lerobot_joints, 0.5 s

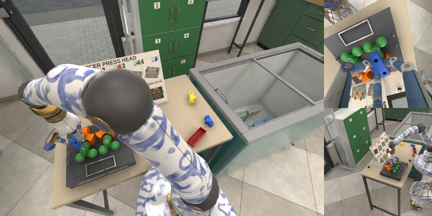R joints -51 24 -8 94 5 62 4, 389 341 157, -1 1 -100, 79 62 0, 21, tips 0 -18 145, 19 11 146, -14 7 144. Torso joints 524. Base. Head -21 51. Camera 11 124 692, 59 -22 -78, -35 -94 0
{"j1.pos": -51.5, "j2.pos": 24.2, "j3.pos": -7.8, "j4.pos": 93.7, "j5.pos": 4.6, "j6.pos": 62.3, "j7.pos": 4.1, "grip.pos": 15, "thumb_x.pos": 0.0, "thumb_y.pos": -17.9, "thumb_z.pos": 144.5, "index_x.pos": 19.0, "index_y.pos": 10.6, "index_z.pos": 145.7, "middle_x.pos": -14.2, "middle_y.pos": 7.4, "middle_z.pos": 144.1, "t1.pos": 523.7, "forward.pos": 0.0, "left.pos": 0.0, "turn_left.pos": 0.0, "pan.pos": -20.6, "tilt.pos": 51.0}

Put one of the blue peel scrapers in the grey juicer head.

{"j1.pos": -56.9, "j2.pos": 31.9, "j3.pos": -6.8, "j4.pos": 87.6, "j5.pos": 5.4, "j6.pos": 60.0, "j7.pos": 16.5, "grip.pos": 5, "thumb_x.pos": 0.0, "thumb_y.pos": -6.6, "thumb_z.pos": 139.3, "index_x.pos": -2.6, "index_y.pos": -2.4, "index_z.pos": 133.4, "middle_x.pos": 2.6, "middle_y.pos": 4.0, "middle_z.pos": 136.1, "t1.pos": 523.7, "forward.pos": 0.0, "left.pos": 0.2, "turn_left.pos": 0.0, "pan.pos": -20.6, "tilt.pos": 51.0}
